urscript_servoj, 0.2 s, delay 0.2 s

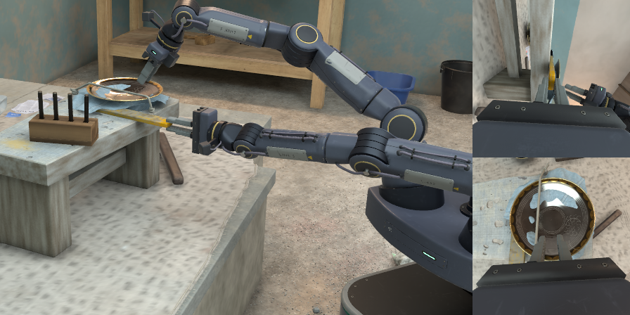R joints 47 45 47 30 116 -72 22, 569 -687 336, 35 -41 -84, -77 -64 -1, 22. L joints -50 103 23 13 -9 -9 63, 567 -507 262, 58 -81 -1, 0 0 100, 12. Torso joints 141. Camera 1256 1070 878, -45 -81 -38, -88 47 4
servoj([0.8145, 0.7796, 0.8145, 0.5306, 2.0286, -1.2592, 0.3825]) # right
rq_move(204) # right
servoj([-0.8657, 1.7956, 0.4098, 0.2241, -0.1601, -0.1506, 1.0949]) # left
rq_move(228) # left
set_torso([0.141])

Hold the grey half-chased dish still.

servoj([0.8533, 0.8159, 0.8083, 0.5837, 2.0168, -1.1762, 0.4117]) # right
servoj([-0.8658, 1.7963, 0.4136, 0.2263, -0.1715, -0.1622, 1.1035]) # left
rq_move(255) # left
